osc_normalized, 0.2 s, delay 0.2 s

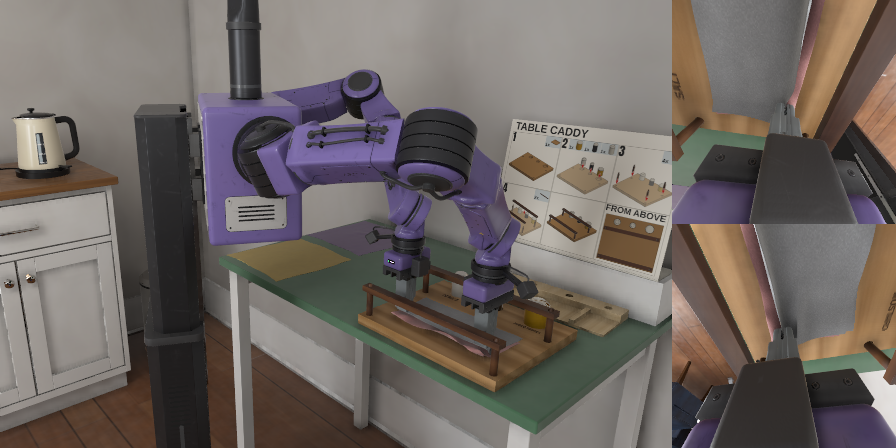R 449 -285 52, 0 0 -100, 89 45 0, 2. L 359 -110 51, 0 0 -100, -89 -46 0, 2. Base. Camera -61 -1146 567, 24 93 -29, 97 -25 1

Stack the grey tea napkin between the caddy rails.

[-0.022, -0.013, -0.003, 0.000, 0.000, 0.000, 0.64, -0.024, -0.013, 0.000, 0.000, 0.000, 0.000, 0.64, 0.000, 0.000, 0.000]
